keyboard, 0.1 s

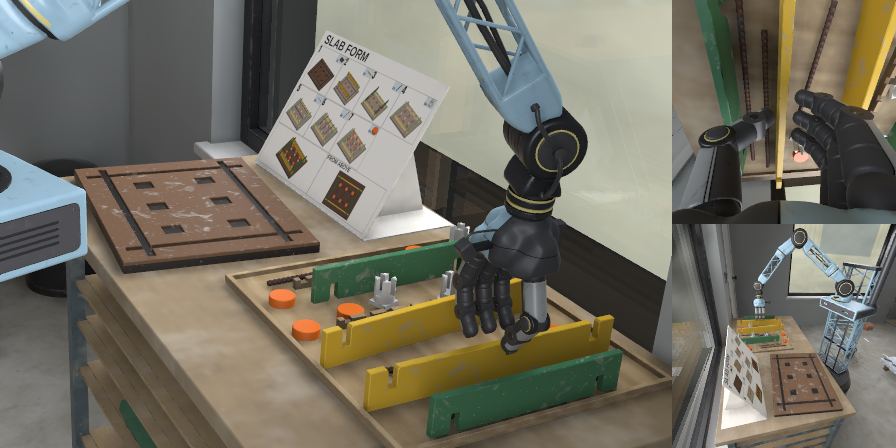R 261 671 1279, -6 99 10, -48 -11 87, 24, tips 0 -25 176, 30 22 178, 0 22 178, -30 22 178. Camera 1556, 2 39 92, 100 -6 0

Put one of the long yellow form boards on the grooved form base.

> f7 w1
